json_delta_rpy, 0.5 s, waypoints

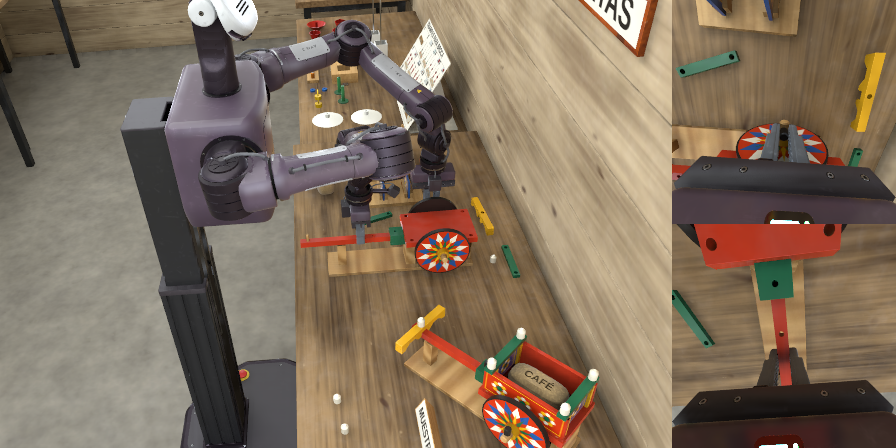R 329 76 94, 0 1 -100, 0 -100 -1, 15. L 530 175 102, 0 1 -100, 100 0 0, 11. Base. Camera 252 -1208 1153, 1 79 -62, 100 -6 -5

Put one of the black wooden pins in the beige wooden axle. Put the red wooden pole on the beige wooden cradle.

{"right": {"position": {"x": 32.7, "y": -0.5, "z": -0.4}, "rotation": {"roll": -0.1, "pitch": 0.0, "yaw": -0.1}, "grip": 0.00}, "left": {"position": {"x": 0.1, "y": -0.1, "z": -0.9}, "grip": 0.00}}
